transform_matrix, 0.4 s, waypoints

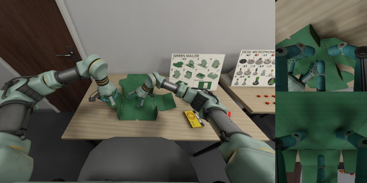R 547 31 827, 0 50 -87, -87 43 24, 70, tips 0 -43 145, 37 21 145, -37 21 146. L 449 159 940, 0 -9 -100, -1 100 -9, 29, tips 0 23 133, 19 -11 132, -19 -11 132. Base. Head 1 45. Camera 105 1 1375, 70 1 -71, 1 -100 0
right matrix: -0.496 -0.869 0.005 0.547 -0.752 0.432 0.499 0.031 -0.435 0.244 -0.867 0.827; gripper: 0.070; thumb: 0.000 -0.043 0.145; index: 0.037 0.021 0.145; middle: -0.037 0.021 0.146
left matrix: -1.000 -0.008 0.003 0.449 -0.008 0.996 -0.085 0.159 -0.002 -0.085 -0.996 0.940; gripper: 0.029; thumb: 0.000 0.023 0.133; index: 0.019 -0.011 0.132; middle: -0.019 -0.011 0.132
base: 0.000 0.000 0.000
head: 0.011 0.790

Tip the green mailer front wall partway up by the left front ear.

right matrix: -0.497 -0.868 -0.004 0.547 -0.753 0.429 0.500 0.030 -0.432 0.252 -0.866 0.819; gripper: 0.075; thumb: 0.000 -0.048 0.146; index: 0.041 0.018 0.146
left matrix: -1.000 -0.007 0.000 0.453 -0.007 1.000 -0.004 0.132 0.000 -0.004 -1.000 0.898; gripper: 0.022; thumb: 0.000 0.021 0.132; index: 0.017 -0.009 0.132; middle: -0.017 -0.010 0.132
head: 0.010 0.790
